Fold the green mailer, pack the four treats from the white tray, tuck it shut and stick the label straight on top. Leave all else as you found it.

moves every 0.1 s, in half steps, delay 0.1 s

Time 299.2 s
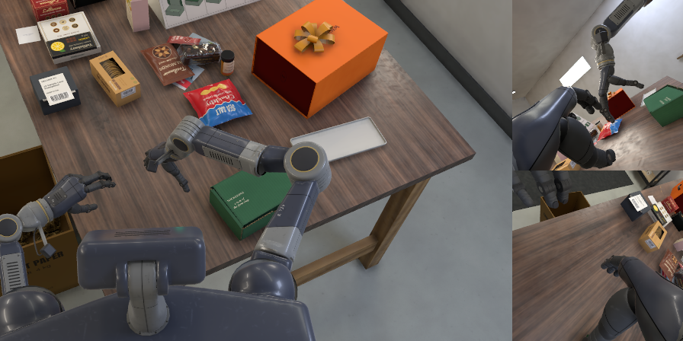C555 R469831468518597484427524564096t515477617i521616618m504617619r488617616l472614595e545755426 L429824449559564548450577459069t515495624i524412625m506411625r490460566l479461560e395844349

B497559483
B497556484
B498552485
B499547486
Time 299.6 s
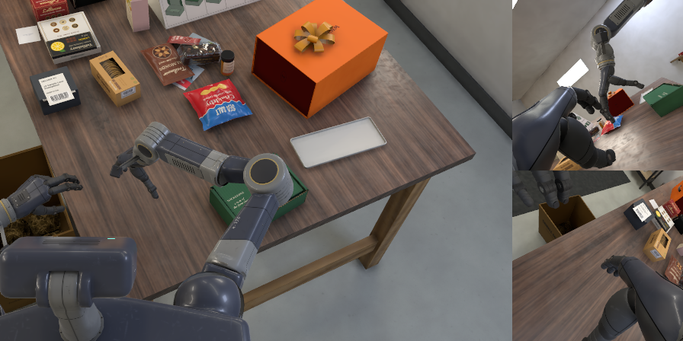C555 R453831464517597483430524567096t515477617i521616618m504617619r488617616l472614595e530755419 L412824447562564545448577462069t515495624i524412625m506411625r490460566l479461560e377844348

B498542487
B498537489
B499532491
B499526493
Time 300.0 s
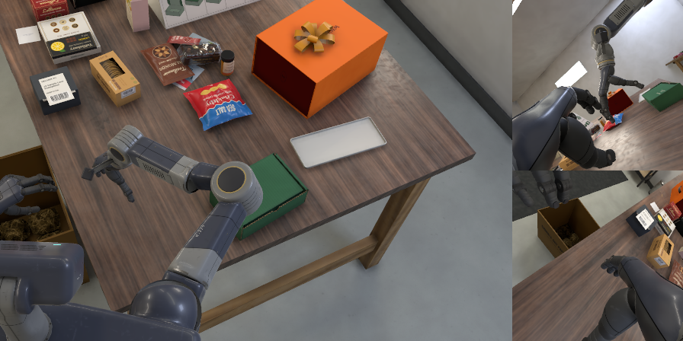C555 R438831461517597482433524570096t515477617i521616618m504617619r488617616l472614595e512755412 L397824446563564543447577464069t515495624i524412625m506411625r490460566l479461560e357844348

B499520494
B499514496
B500508497
B501504498
